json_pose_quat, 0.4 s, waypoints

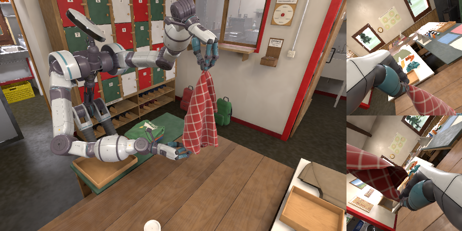R 929 12 243, 42 91 -1, 91 -42 0, 0, tips 21 50 154, 29 63 155, 6 61 154. L 963 34 675, 18 -1 -98, -98 5 -18, 0, tips 22 -48 153, 29 -65 155, 6 -60 154. Base. Camera 1380 -661 902, -56 66 -51, 76 65 2
{"right": {"position": [0.929, 0.012, 0.243], "rotation": [0.377, -0.601, -0.382, -0.593], "gripper": 0.000, "thumb": [0.021, 0.050, 0.154], "index": [0.029, 0.063, 0.155], "middle": [0.006, 0.061, 0.154]}, "left": {"position": [0.963, 0.034, 0.675], "rotation": [0.060, -0.687, 0.721, -0.065], "gripper": 0.000, "thumb": [0.022, -0.048, 0.153], "index": [0.029, -0.065, 0.155], "middle": [0.006, -0.060, 0.154]}, "base": [0.000, 0.000, 0.000]}

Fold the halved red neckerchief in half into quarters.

{"right": {"position": [0.925, -0.024, 0.276], "rotation": [0.337, -0.655, -0.394, -0.549], "thumb": [0.023, 0.068, 0.147], "index": [0.029, 0.050, 0.150], "middle": [0.007, 0.057, 0.152]}, "left": {"position": [0.963, 0.077, 0.653], "rotation": [0.062, -0.685, 0.723, -0.063], "thumb": [0.023, -0.063, 0.148], "index": [0.030, -0.052, 0.151], "middle": [0.006, -0.056, 0.152]}, "base": [-0.001, 0.000, -0.001]}
